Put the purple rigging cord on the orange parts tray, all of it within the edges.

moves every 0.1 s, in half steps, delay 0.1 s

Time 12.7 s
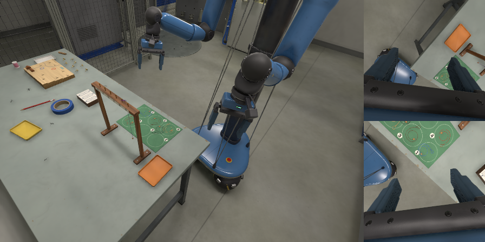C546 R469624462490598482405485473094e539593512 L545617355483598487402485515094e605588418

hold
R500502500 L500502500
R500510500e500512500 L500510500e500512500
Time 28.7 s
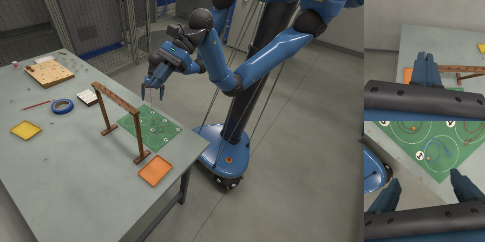C546 R469674462490598482405485473094e539643512 L486588365444563446430499572004e564613416

L509600492501498496500
L507600495
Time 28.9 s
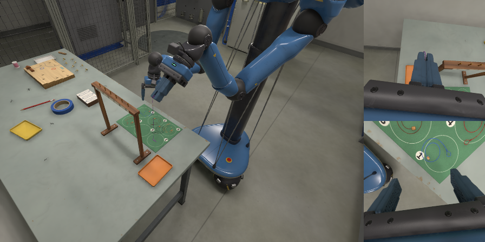C546 R469674462490598482405485473094e539643512 L487599364445564446430500571004e570619418

L504600498
L500600500
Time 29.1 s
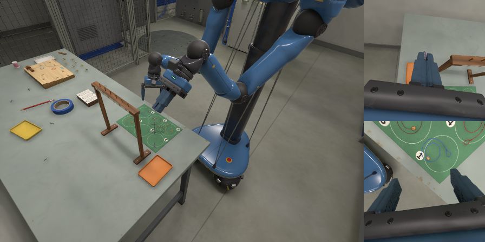C546 R469674462490598482405485473094e539643512 L487610364446565446430500571004e575624420

L500600500
L502596501
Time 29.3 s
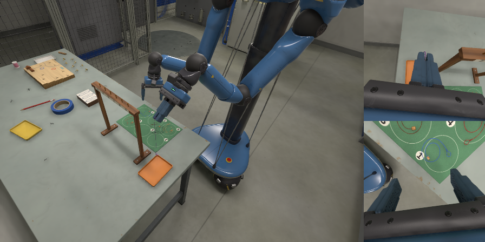C546 R469674462490598482405485473094e539643512 L487622364446565446430500571004e580628422

L502592501
L502582501
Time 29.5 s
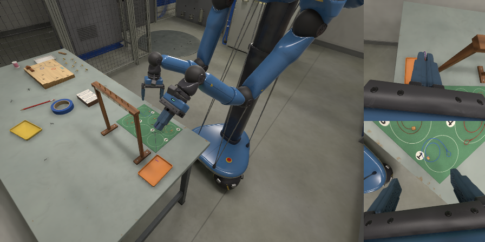C546 R469674462490598482405485473094e539643512 L487632364446565446430500571004e584631424

L499572502
L487566500
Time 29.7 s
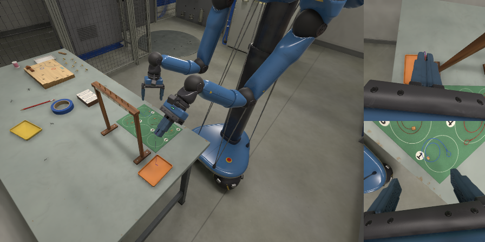C546 R469674462490598482405485473094e539643512 L487641364446565446430500571004e587633425

L473562495
L468560486
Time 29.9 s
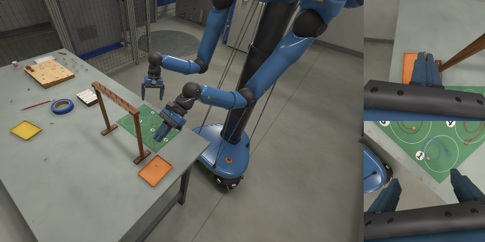C546 R469674462490598482405485473094e539643512 L484648363446565446430500571004e586633425

L469558474
L481556463
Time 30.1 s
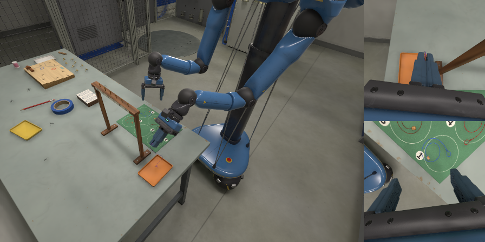C546 R469674462490598482405485473094e539643512 L481655360446565446430500571004e584632424

L498558462
L517558467
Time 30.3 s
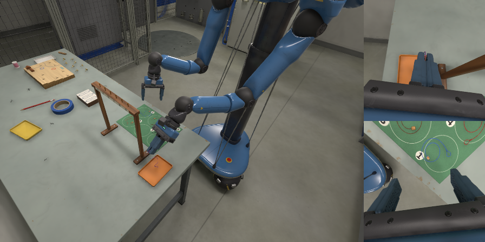C546 R469674462490598482405485473094e539643512 L480661356446565446430500571004e584631422

L528558479
L535558498
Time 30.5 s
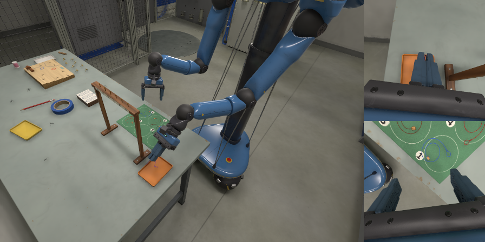C546 R469674462490598482405485473094e539643512 L483668353446565446430500571004e586632422

L536558520
L527554530
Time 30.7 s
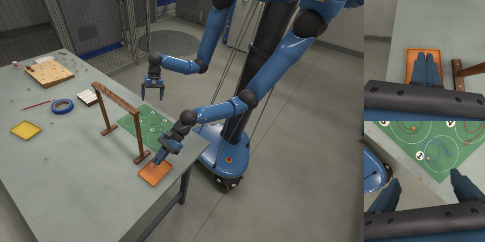C546 R469674462490598482405485473094e539643512 L487675355446565446430500571004e590635424

L514552533
L505546528
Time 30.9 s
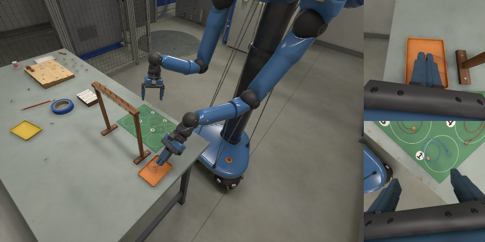C546 R469674462490598482405485473094e539643512 L489680359446564446430500571004e592636426

L499536523
L496526515
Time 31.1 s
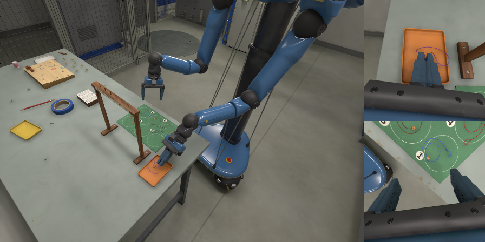C546 R469674462490598482405485473094e539643512 L489685362446564446430500571004e593636427

L495516509
L498506506
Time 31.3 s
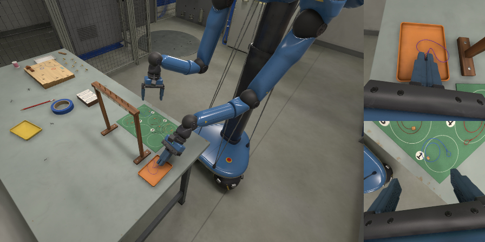C546 R469674462490598482405485473094e539643512 L488687363446564446430500571004e592636427

hold
hold
